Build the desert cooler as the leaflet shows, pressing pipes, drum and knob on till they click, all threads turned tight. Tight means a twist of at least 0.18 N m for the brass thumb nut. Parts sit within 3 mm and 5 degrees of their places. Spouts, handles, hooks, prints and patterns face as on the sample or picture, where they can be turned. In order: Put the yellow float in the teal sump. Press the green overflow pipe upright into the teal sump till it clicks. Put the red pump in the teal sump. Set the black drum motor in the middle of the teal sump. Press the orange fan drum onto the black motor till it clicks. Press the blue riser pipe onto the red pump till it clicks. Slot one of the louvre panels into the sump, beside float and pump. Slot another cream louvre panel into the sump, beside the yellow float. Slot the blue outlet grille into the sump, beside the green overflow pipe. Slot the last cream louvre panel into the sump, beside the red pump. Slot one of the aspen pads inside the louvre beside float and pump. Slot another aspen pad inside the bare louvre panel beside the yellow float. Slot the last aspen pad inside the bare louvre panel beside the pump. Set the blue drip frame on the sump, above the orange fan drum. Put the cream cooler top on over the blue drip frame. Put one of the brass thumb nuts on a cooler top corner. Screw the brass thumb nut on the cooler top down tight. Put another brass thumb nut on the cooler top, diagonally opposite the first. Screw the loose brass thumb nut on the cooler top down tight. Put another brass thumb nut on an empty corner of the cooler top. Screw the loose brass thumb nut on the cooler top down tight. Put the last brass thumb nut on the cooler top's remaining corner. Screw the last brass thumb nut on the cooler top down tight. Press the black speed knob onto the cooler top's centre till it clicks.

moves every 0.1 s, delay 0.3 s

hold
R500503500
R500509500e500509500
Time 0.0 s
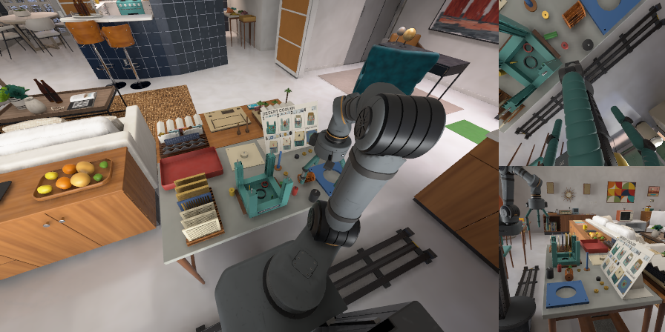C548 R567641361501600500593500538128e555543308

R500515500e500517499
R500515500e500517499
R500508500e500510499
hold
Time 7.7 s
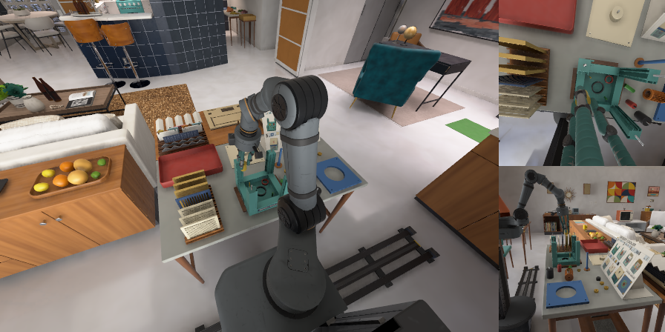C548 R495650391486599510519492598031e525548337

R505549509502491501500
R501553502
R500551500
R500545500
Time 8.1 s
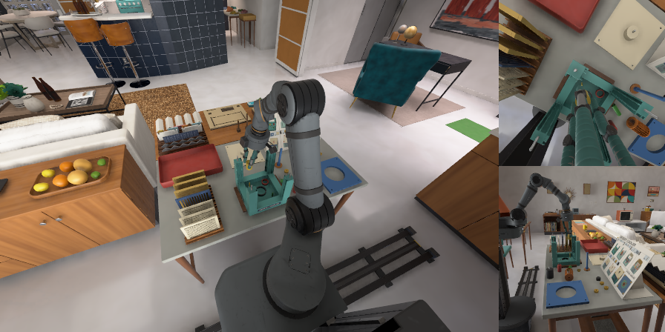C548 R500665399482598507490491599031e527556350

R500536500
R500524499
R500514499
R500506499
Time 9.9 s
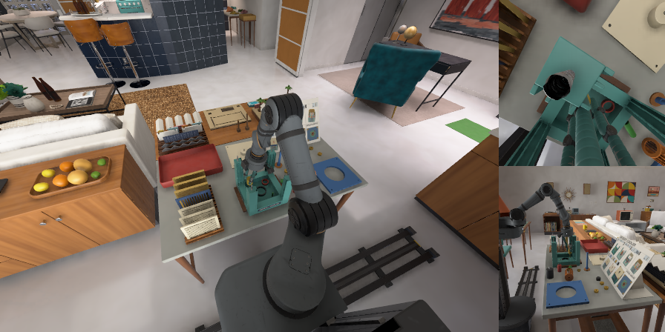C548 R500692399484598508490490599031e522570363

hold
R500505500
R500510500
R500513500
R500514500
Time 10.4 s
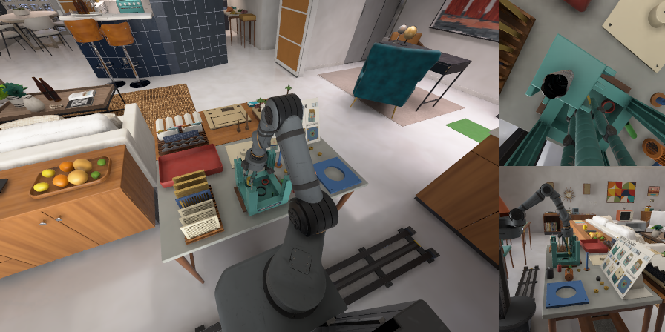C548 R500692399484598508490491599031e522570363

R500514500
R500514500
R501513500
R500510500
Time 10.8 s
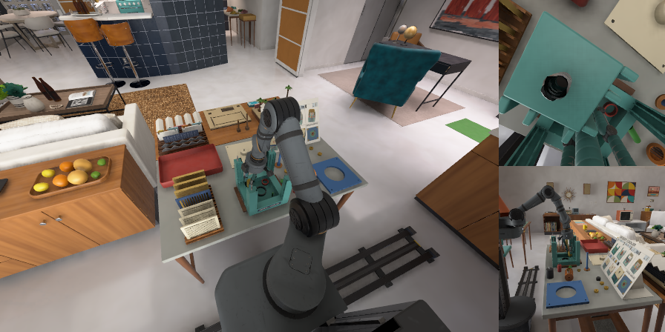C548 R500698399484598508490491599031e522575366

R500506500
hold
hold
R501502500500500500510
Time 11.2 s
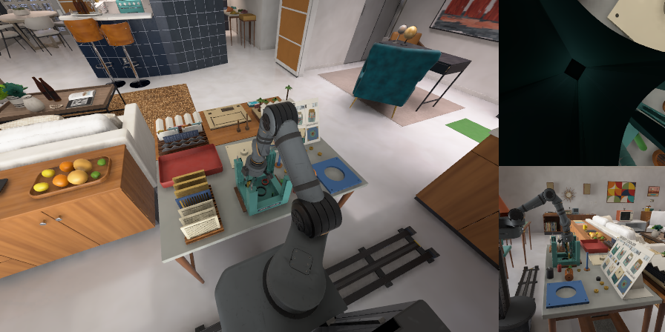C548 R500703399484598508490490599031e521578367

R500501500500500500507
R500500500
R499497501
R500493501
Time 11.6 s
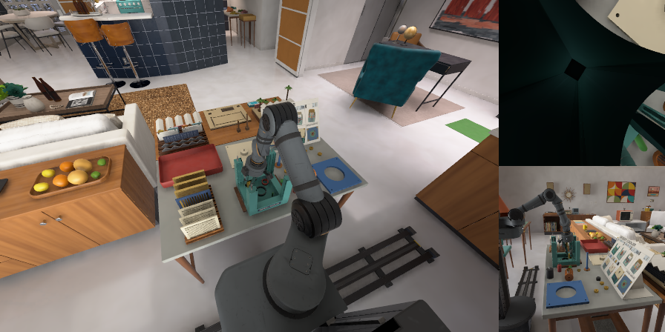C548 R500703399484598507490491599035e522578367

R500487500
R500477500
R500469499
R500465500
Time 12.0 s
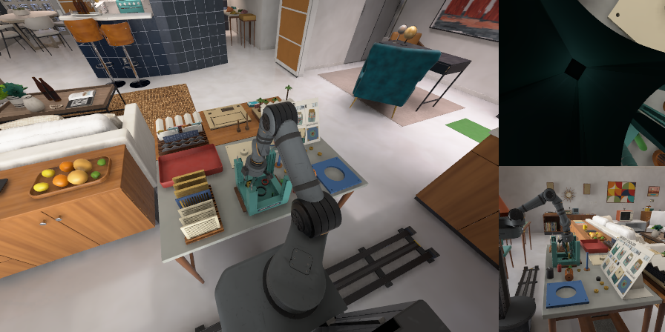C548 R500701399484598507489491599037e522576366

R500464500
R500463500
R500464499
R500467499
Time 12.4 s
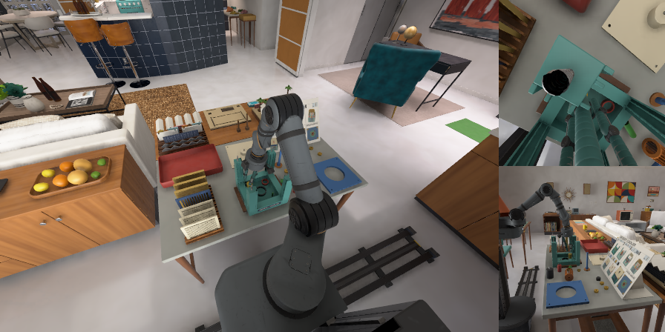C548 R500687399484598508490490599038e523565359

R500474500
R500482501
R499489501
R499495500
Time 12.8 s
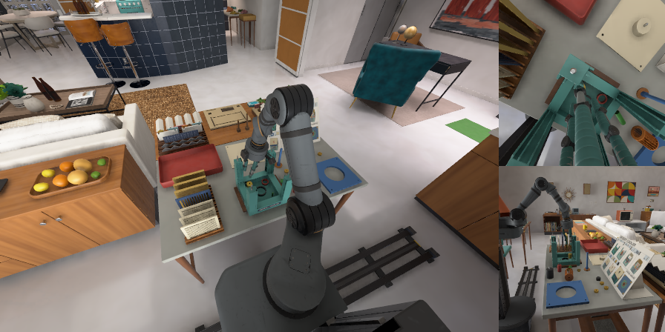C548 R500672399484598508490490599038e526558352

hold
hold
hold
R506500501499504501503
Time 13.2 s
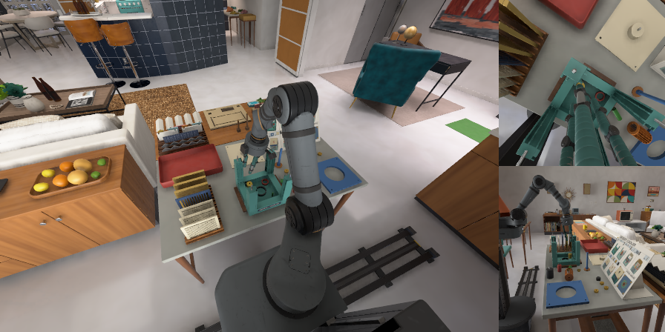C548 R500668399484598508490490599038e526556351

R513500501498508503500
R525500502497515506500
R535500503495522508500
R541500504493527509500
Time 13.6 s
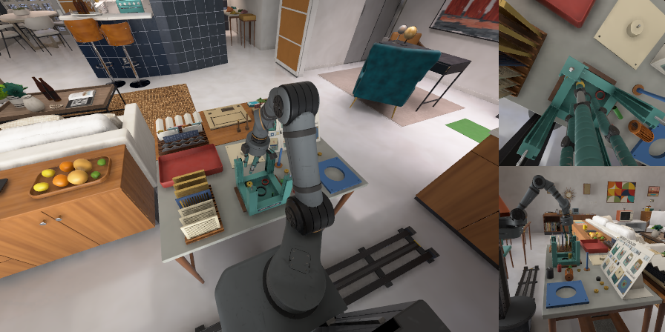C548 R503668399483598507496492600041e528556351

R544500504492529510500
R545502505491529510500
R544504505490529510500
R542508507490529510500
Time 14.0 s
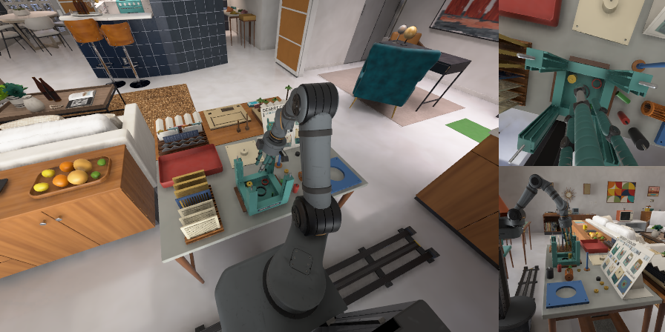C548 R519668401473596507534503594041e542557352

R539511508489528509500
R537517510488528509500
R535523512487528510500
R531528513486527510500
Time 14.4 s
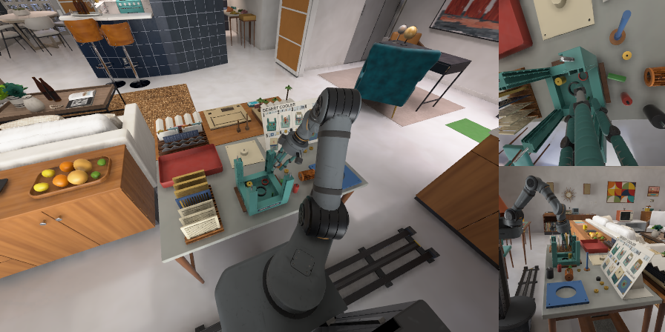C548 R538671403461592506569524569041e558563356

R528530513486526509500
R523533511486526508500
R517534508486524508500
R509533505489519506500
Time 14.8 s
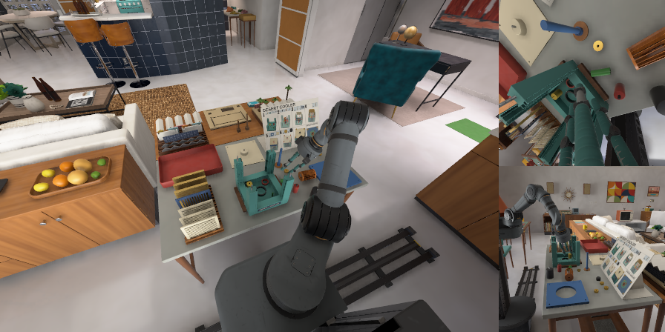C548 R552683408450586505584547528041e572579364

R503530502492513504500
R499522501
R499514500500502500500
R500506500
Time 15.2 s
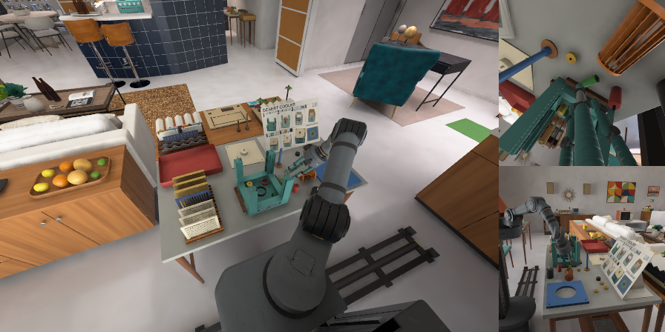C548 R557697410443582505582557494041e580596369

R501502500
hold
hold
hold
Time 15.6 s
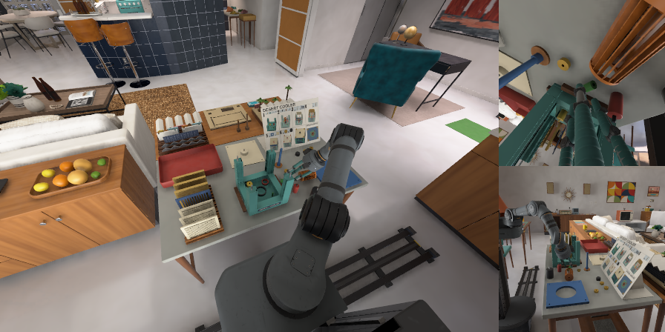C548 R557701411443582506581558492041e580599369

R499504500500499500500
R498509500500498500500
R497514500500498500500
R498518500500498500500
R499515500
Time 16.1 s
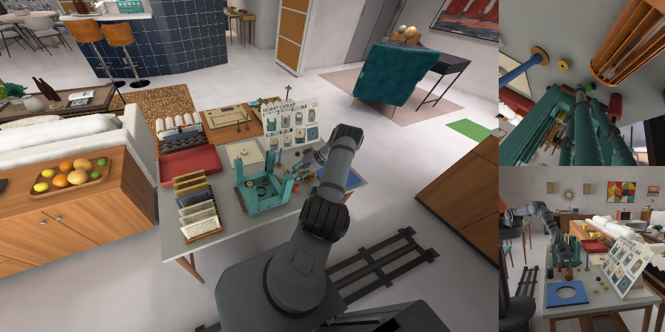C548 R556703411443582505582558493041e580600370

R500509500
hold
hold
R500501500500500499480
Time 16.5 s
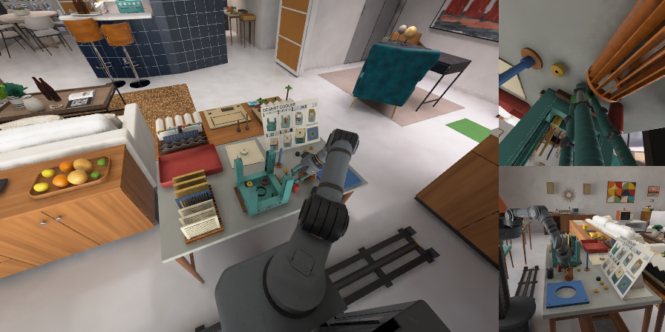C548 R556709410442582504581558495041e580606371

hold
R500501500500500500500
R500500500
hold
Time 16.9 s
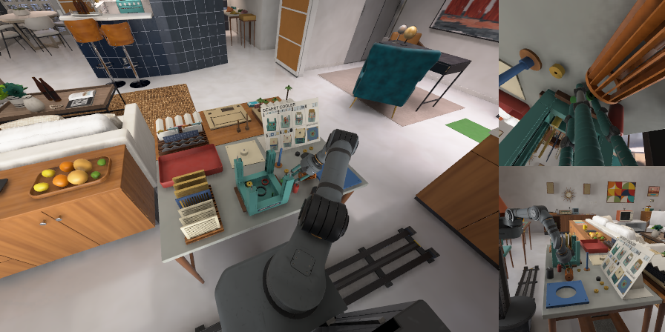C548 R556709411443582504582557495036e579606371

hold
hold
R500501500500500500492
R500500500
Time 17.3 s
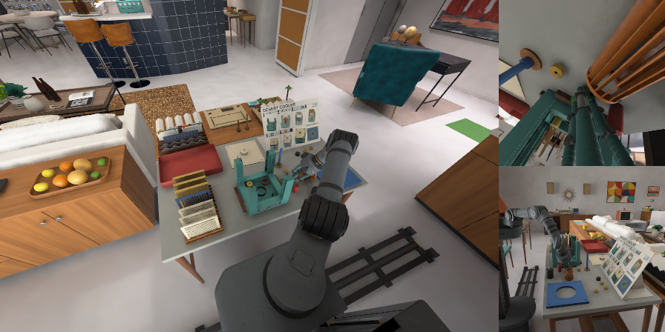C548 R556709411442582504582558495026e580606371

R500495500499501499500
R500490500498504500500
R500489500494511501500
R500490500490519503500
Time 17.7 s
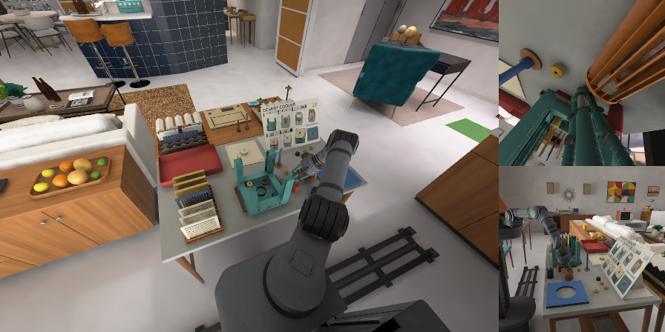C548 R556708410443582504582557494026e580605371

R500492501487524504500
R500494501486526504500
R500495501486525504500
R500495501486525505500
